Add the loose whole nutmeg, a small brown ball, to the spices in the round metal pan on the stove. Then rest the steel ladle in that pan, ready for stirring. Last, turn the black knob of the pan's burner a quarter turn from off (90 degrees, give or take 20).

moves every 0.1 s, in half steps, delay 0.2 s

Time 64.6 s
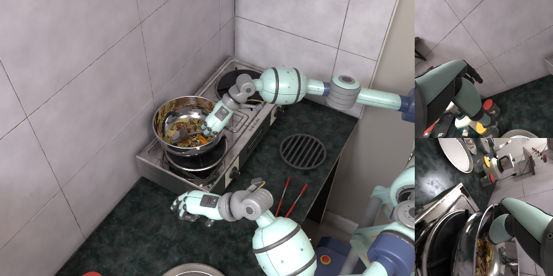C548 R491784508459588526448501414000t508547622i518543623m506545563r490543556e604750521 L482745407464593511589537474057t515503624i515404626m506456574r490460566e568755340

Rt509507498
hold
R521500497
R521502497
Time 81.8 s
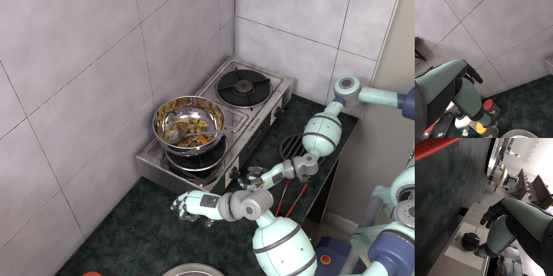C548 R524817488419531550447500415047t515516624i523578626m506578625r490540566e618775550 L482745407464593511589537474057t515503624i515404626m506456574r490460566e568755340

R498502502t500506500i500494500m500495500
R495504503t500509500i500491500m500491500
R495504503t500503500i500499500m500496500
R494502503t501510498i500495499m500495499r500500498
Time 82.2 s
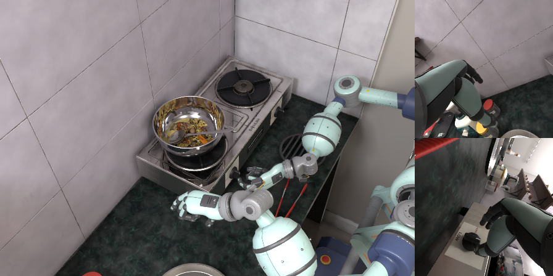C548 R523817488419531550447500415040t515519624i523574626m506575625r490540566e618776550 L482745407464593511589537474057t515503624i515404626m506456574r490460566e568755340

R493502505t500499500i500498500m500499500r500500499
R495502503t500503500i500495500m500496500
R495502503t500499500i501500500m500500501r500500501
R494502503t501515496i499493498m500493497r500500499
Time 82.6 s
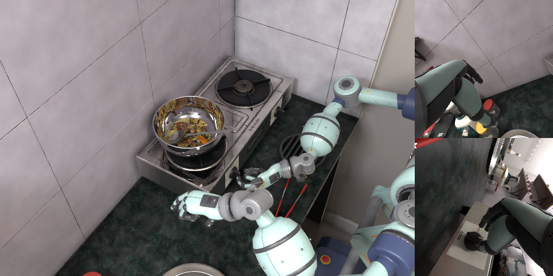C548 R521818489419531550447500415029t515525624i523569625m506569625r490540565e618776550 L482745407464593511589537474057t515503624i515404626m506456574r490460566e568755340

R493502505t500500501i500498500m500499500r500500501
R494502503t500499500i500499500m500499500
R493502505t500508498i500496499m500495499r500500499
R495502505t500498500i500501500m500501500r500500501
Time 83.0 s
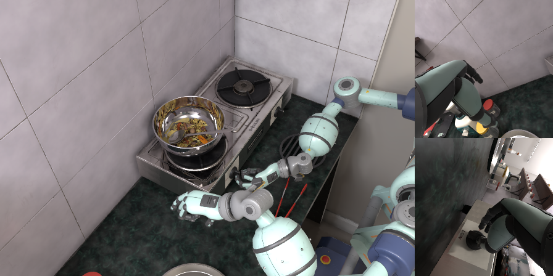C548 R519819490419531550447500415020t516531623i523565625m506565624r490540566e618777550 L482745407464593511589537474057t515503624i515404626m506456574r490460566e568755340

R495500505t500506499i500498500m500498500r500500499
R494500503t499493502i500503501m500503501r500500501
R494500503m500502501
R494500503
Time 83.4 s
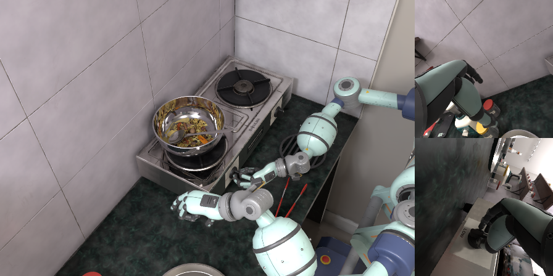C548 R518820492419531550447500415017t515532623i523564625m506564624r490540566e619777550 L482745407464593511589537473057t515503624i515404626m506456574r490460566e568755340

R493498505
R493498507
R504498501 L502500500
L502500500
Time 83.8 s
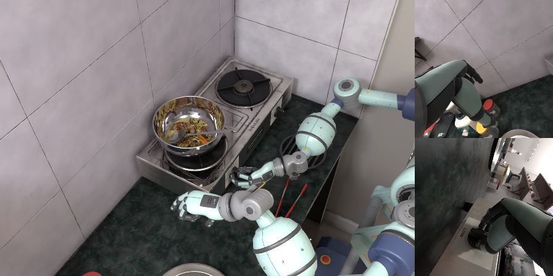C548 R516820492419531550448500415025t515527624i523566625m506567625r490540566e618777549 L482745406464593511589537474057t515503624i515404626m506456574r490460566e568755340

Rm500499500
hold
hold
R502500500m500499500
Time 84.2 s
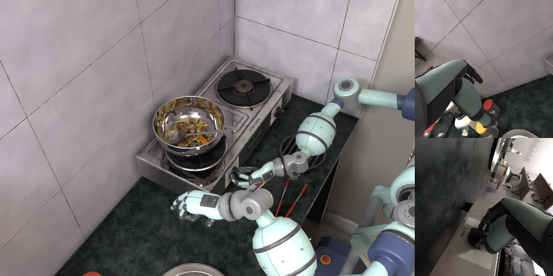C548 R516820492419531550447500415025t515527624i523566625m506567625r490540566e618777549 L482746407464593511589537473057t515503624i515404626m506456574r490460566e568755340

Rt500501500
R504500499m500498500
R506500499t500502500i500499500m500499500
Rt500505500i500496500m500499500
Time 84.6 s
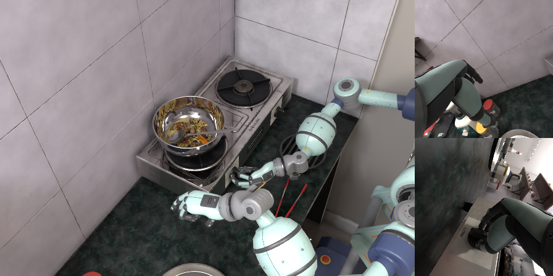C548 R516820492419531550447500415025t515527624i523566625m506567625r490540566e618777549 L482745407464593511589537474057t515503624i515404626m506456574r490460566e568755340

Rm500500499
Rt500504500i500496500
Rt500504500i500496500
Rt500499500i500496500
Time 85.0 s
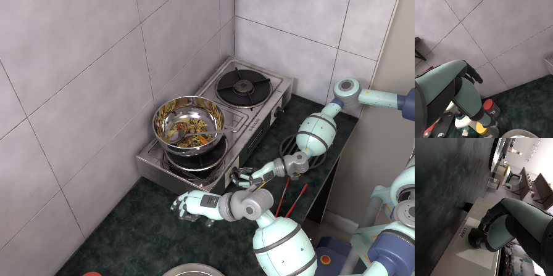C548 R517820492419531550447500415019t515532624i523563625m506567625r490540566e619778549 L482745407464593511589537474057t515503624i515404626m506456574r490460566e568755340

Ri500496500m500501500
Ri500496500
Rt500501500i500501500
R502498498t502515495i499494497m500494498r500500498
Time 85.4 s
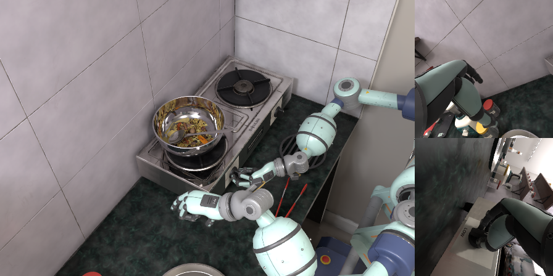C548 R517820492419531550447500415017t515531624i523559625m506568625r490540566e619778549 L482745407464593511589537474057t515503624i515404626m506456574r490460566e568755340

Rt503528489i498488495m499487496r500500497
hold
Rr500500497
Rt503524490i497486495m500497500r500500497
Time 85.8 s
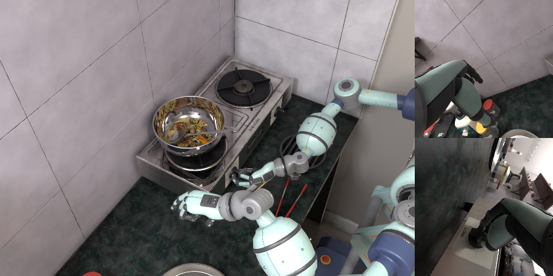C548 R517820492419531550447500415008t515536623i523557625m506562623r490540564e619778549 L482745407464593511589537473057t515503624i515404626m506456574r490460566e568755340

Rt503525489i497484494
Rt503527488i497483493m500496499r500500497
Rt503529487i497482493m500495499
Rt503530486i496481492m500494498r500501497
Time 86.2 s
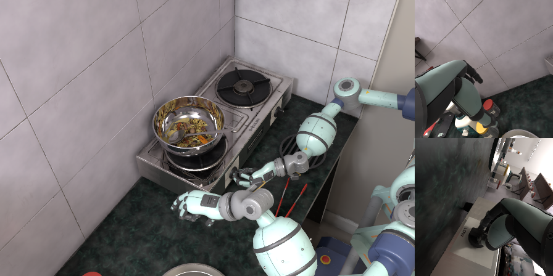C548 R517820492419531550447500415006t515537623i523557625m505559622r490540561e619778550 L482745407464593511589537473057t515503624i515404626m506456574r490460566e568755340

Rt504531485
hold
Rt505532483i500479490m500493497r500501499
hold
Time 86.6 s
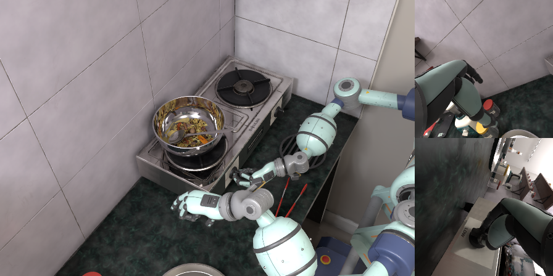C548 R517820492419531550447500415005t514538623i519557625m506558623r490541558e619778550 L482745407464593511589537473057t515503624i515404626m506456574r490460566e568755340

hold
Rr500501499
hold
R501498496506500497500
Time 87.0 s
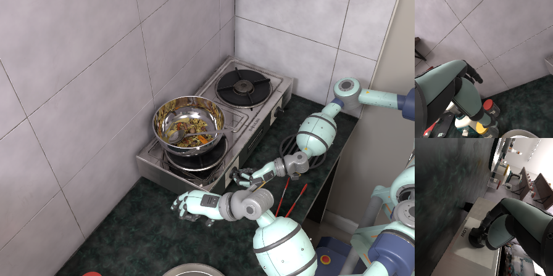C548 R517820492419531550447500415005t515538623i522557625m506558623r490542557e619778550 L482745407464593511589537473057t515503624i515404626m506456574r490460566e568755340

R501496496516500490500
R499496494524500485500
R499498494529500484500m500495498
R499498494529500482500
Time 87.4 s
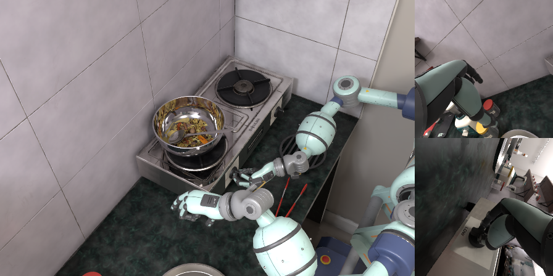C548 R517820492421531552447509415005t516538623i522558625m506557622r490543556e617775549 L482745407464593511589537473057t515503624i515404626m506456574r490460566e568755340

R499498494529500482500e473448462
R499498494531500482500t501533483i498478490m500498499
R499498494531500480500
R499498494531500480500e481486461
